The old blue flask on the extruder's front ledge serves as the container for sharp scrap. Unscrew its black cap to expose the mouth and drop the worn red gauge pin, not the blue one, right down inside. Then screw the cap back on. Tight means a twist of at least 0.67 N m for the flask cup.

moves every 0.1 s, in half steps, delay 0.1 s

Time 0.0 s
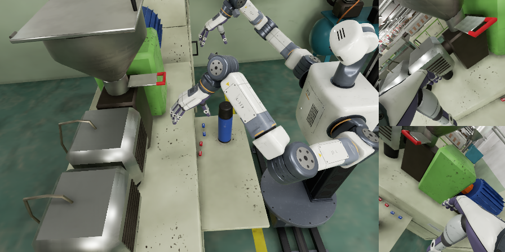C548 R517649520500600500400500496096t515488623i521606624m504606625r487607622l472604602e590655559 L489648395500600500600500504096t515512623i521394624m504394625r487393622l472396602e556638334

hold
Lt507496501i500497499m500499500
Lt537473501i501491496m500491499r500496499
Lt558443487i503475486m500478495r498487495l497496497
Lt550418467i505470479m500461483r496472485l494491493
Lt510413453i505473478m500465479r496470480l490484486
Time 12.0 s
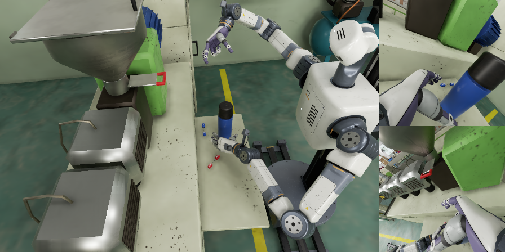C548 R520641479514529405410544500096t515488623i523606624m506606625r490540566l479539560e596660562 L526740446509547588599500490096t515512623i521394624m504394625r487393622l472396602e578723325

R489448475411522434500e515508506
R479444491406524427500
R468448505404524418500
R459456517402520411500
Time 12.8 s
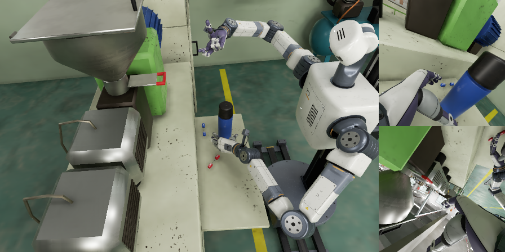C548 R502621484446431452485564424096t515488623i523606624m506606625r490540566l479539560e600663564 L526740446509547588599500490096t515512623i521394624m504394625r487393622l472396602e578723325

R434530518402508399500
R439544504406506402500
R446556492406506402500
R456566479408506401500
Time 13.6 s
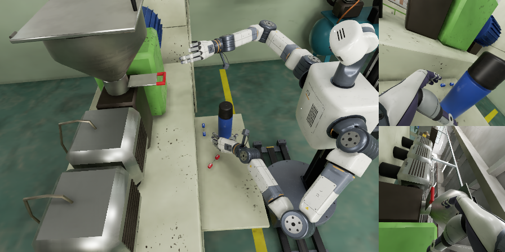C548 R482649479406535500480448417096t515488623i523606624m506606625r490540566l479539560e588658558 L526740446509547588599500490096t515512623i521394624m504394625r487393622l472396602e578723325

R516582438432524414500e457472474
R527578438439528416500e457470472
R534574442447534420500e456468467
R541568446454538426500e459466466
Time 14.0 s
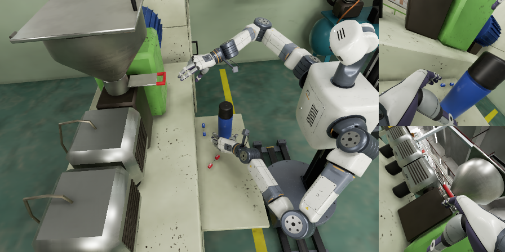C548 R488668466441580490433444451096t515488623i523606624m506606625r490540566l479539560e579652553 L526740446509547588599500490096t515512623i521394624m504394625r487393622l472396602e578723325

R548562452462542434500e461466464
R553556459469546439500e463464463
R555552466476548443500e464466461
R553546473483550449500e466464459
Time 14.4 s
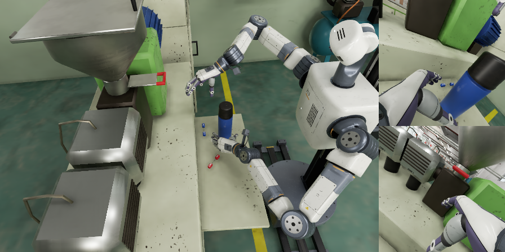C548 R500680457475595482404473488096t515488623i523606624m506606625r490540566l479539560e571645545 L526740446509547588599500490096t515512623i521394624m504394625r487393622l472396602e578723325

R554540482488552456500e471462458
R554534490494552464500e475464459
R552526496499550471500e478466460
R551524500504548474500e478468460
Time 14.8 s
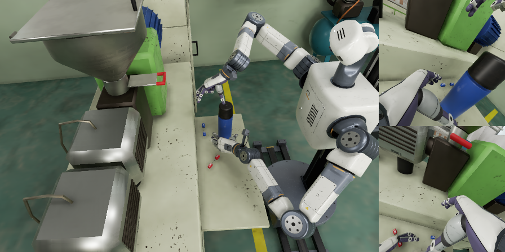C548 R512688455495598481403500525096t515488623i523606624m506606625r490540566l479539560e566638537 L526740446509547588599500490096t515512623i521394624m504394625r487393622l472396602e578723325

R546518505507546479500e480470461
R543514508508544485500e484472463
R540510511509540490500e489474467
R538506513512536493500
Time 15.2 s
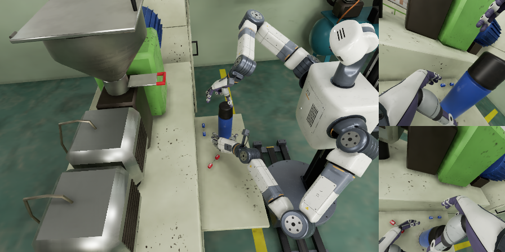C548 R521691457501599486416508554096t515488623i523606624m506606625r490540566l479539560e563632530 L526740446509547588599500490096t515512623i521394624m504394625r487393622l472396602e578723325

R534502514512534494500
R527500515511530496500
R524500514511526498500
R520498511510520500500
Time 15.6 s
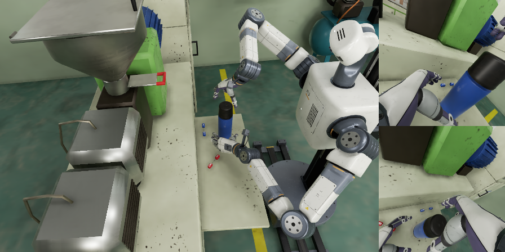C548 R528691460501600494430505571096t515488623i523606624m506606625r490540566l479539560e561629525 L526740446509547588599500490096t515512623i521394624m504394625r487393622l472396602e578723325

R516498510510516500500
R515498508508514500500
R509498506506510501500
R505498503
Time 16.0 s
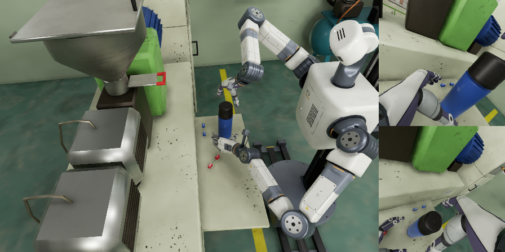C548 R530691462500600500438500578096t515488623i523606624m506606625r490540566l479539560e561627522 L526740446509547588599500490096t515512623i521394624m504394625r487393622l472396602e578723325

hold
hold
hold
R497510503t500510501i500492501m500489500e502496499 L500500510t500495501i500505501m500505500r500505500l500503502
R494522507e502494499 L503500523
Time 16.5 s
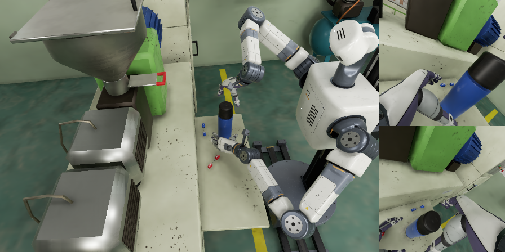C548 R531691462500600500438500578096t515488623i523605624m506606625r490540566l479539560e561626522 L526740446509547588600500490096t515512623i521394624m504394625r487394622l472396602e578723325

R489540514i501493501m500495500e500498500 L504500544i500504501m500505500r500504500e484512535
R486556517t500504501i500498500m500499500e493514503 L507500559e480518551
R489564514t500501500i500498500m500499500e485524501 L505500565e482524558
R494560507 L507500559
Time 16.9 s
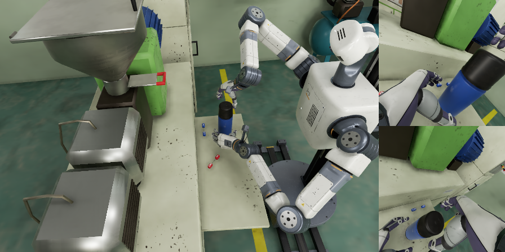C548 R528700465500600500438500578084t515498625i524597626m506597625r490540566l479539560e560628522 L527740456509547588599500490093t515507624i521399625m504399625r488398622l472399604e575727334

R498546501500502500500 L504500544
R500532500 L503500530
R500516500500500500500 L501500515
hold
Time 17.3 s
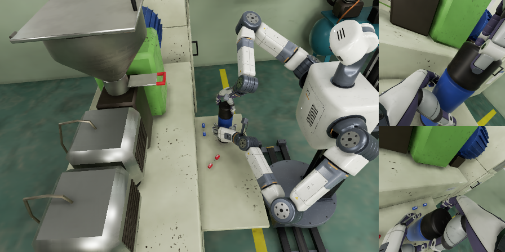C548 R528709465500600500439500579082t515498624i523595625m506596625r490540566l479539560e557632521 L528740464509547588599500490093t515507624i521400625m504399625r488398622l472399604e574730341

hold
hold
Rt500506500i500495500m500495500 Lt500494500i500505500m500505500r500504500l500504502
hold
Rt500506500i500496500m500495500 Lt500494500i500504500m500505500r500504500
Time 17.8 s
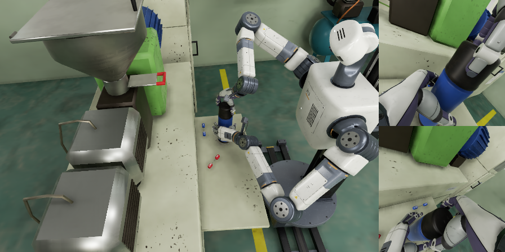C548 R528709465500600500438500579077t515501624i523593625m506593625r490540566l479539560e557632521 L528740464509547588599500490087t515504624i521403626m504402625r488401622l472401605e574730341

Rt500506500i500495500m501495500 Lt500494500i500504500m500505500r500504500l500503501
Rt500506500m501495500 Lt500494500i500504500m500505500r500504500
Rt500500501i500495500m500499500 Lt500494500i500504500m500505500r500504500
Rt500510500m500496499l500500499 Lt500494500i500504500m500505500r500505500l500509503
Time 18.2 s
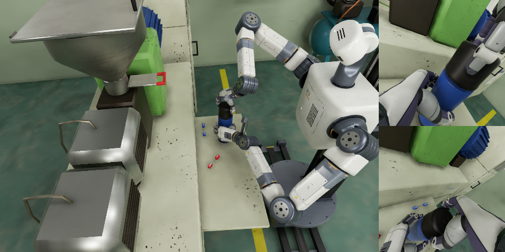C548 R528709465500600500438500579069t515505624i523589625m507589625r490540566l479539560e557632521 L528740464509547588599500490074t515497624i521408626m504408625r488406622l472405607e574730341

Rt501528497i499488500m500488498r500500498l501500498 Lt500499500i500504500m500505500r500505500l501512502
Rt503545490i499480498m500480496r500500497l501500497 Li500499500m499500500r500505500
Rt504547488i498477498m499477495r500500497 Lt500482500i500508501m500504500r500505500l501500500
Rt504547487i498475497m499475495r500500497l501500497 Lt501464495i500517500m500508499l500496500
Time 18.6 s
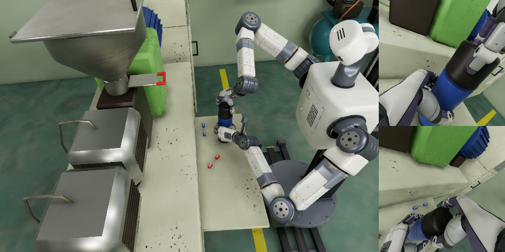C548 R528709465500600500438500579065t515508624i524588625m506588625r490540564l479539558e557632521 L528740464509547588600500490071t516496624i521409626m504410625r488412622l473417609e574730341

Ri498474497r500500497 Lt503452489i499525498m500513499r500506500
R500500500500492500500r500500497l501500497 Lm500514498r500507500
R500500500500480500500r500500497 Lt503454488i499526497m500516498l500502500
R500498500500458500500m500476495l500500498
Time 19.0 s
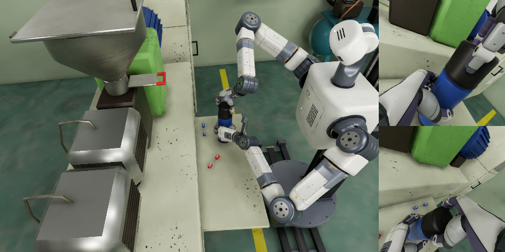C548 R528709465500600500435500576065t516508625i524588625m506588625r490540560l480539555e558632523 L528740464509547588599500490066t515492625i521411626m504410625r487412622l473412609e574730341

R500498502500432500500r500501498l500501498e536506556
R500498502500408500500
R502500500500394500500
R502498500500390500500t502547487r499501499l500501499e579546603
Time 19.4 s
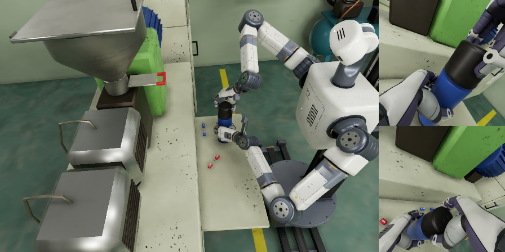C548 R528709465501600500406500535065t516508625i524588625m506588625r491540558l479540552e567636537 L528740464509547588600500490066t516492625i521411626m504411625r487412622l473415609e574730341

R500500500500392500500
R500500500498398500500e572544570
R500500500498406500500r500501499l500501499
R500500500498414500500
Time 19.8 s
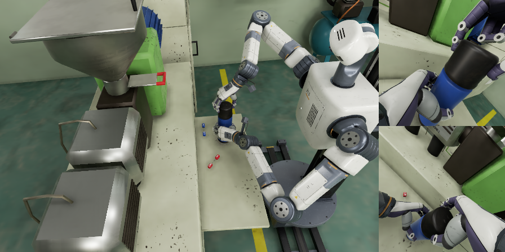C548 R528709465500600501407501463065t514508624i524588625m506588625r490541557l479541552e581645552 L528740464509547588599500490066t516492625i521411626m504411625r487412622l473415609e574730341

R500500500498420500500
R500500500498420500500t505546487r500501499
R500500500500420500500
R500500500500420500500
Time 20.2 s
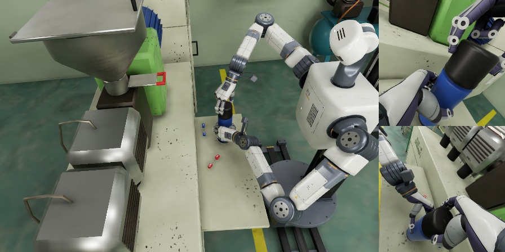C548 R528708465500600500442500419065t514508624i524588625m506588625r490542556l478542551e583650555 L528740464509547588599500490066t515492625i521411626m504411625r487412622l473415609e574730341

R500500500500414500500
R500500500500408500500
R500500500500398500500e441512464
R500500500500390498500
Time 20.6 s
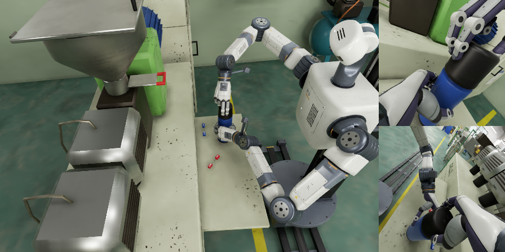C548 R528708465500600500499500400065t514508624i524588625m506588625r490542556l478542551e575654551 L528740464509547588600500490066t516492625i521411626m504411625r487412622l473415609e574730341

R500498498500384498500
R500498498500384500500e424502431
R502500499500384500500
R502498500500384500500e434492421
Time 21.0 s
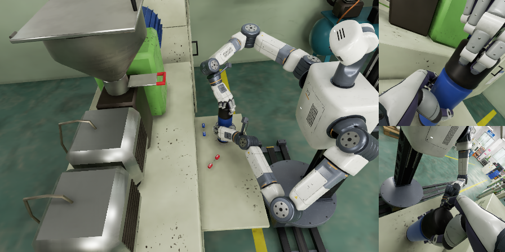C548 R528708465500600500572500431065t514508624i524588625m506588625r490542556l478542551e560655537 L528740464509547588600500490066t515492625i521411626m504411625r487412622l473415609e574730341

R500498500500394500500
R500498500502410500500
R502498500502442500500
R502498500502474500500
